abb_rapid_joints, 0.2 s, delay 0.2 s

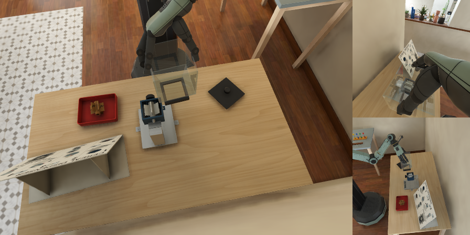R joints -30 45 91 -44 -110 84, 740 215 1230, 44 16 -89, 33 -94 -1, 115, tips 19 -18 144, 28 126 149, 5 122 151, -16 122 145. Torso joints 749. Base. Camera 1094 282 1679, -39 -6 -92, -11 99 -3
MoveAbsJ [-29.8,45.3,91.2,-43.9,-109.8,84.3], vmax, fine, tool0;
g_MoveTo 115.2;
Set_thumb [19.1,-17.5,144.5];
Set_index [28.0,126.3,148.7];
Set_middle [4.7,122.2,150.5];
Set_ring [-16.4,122.2,145.0];
Set_torso [748.6];
Set_base [0.0,0.0,0.0];

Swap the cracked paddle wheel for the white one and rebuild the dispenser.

MoveAbsJ [-22.5,48.8,85.4,-41.1,-106.3,83.7], vmax, fine, tool0;
g_MoveTo 107.9;
Set_thumb [17.1,6.7,148.6];
Set_index [26.9,107.1,153.8];
Set_middle [5.0,112.1,151.0];
Set_ring [-15.4,115.8,145.9];
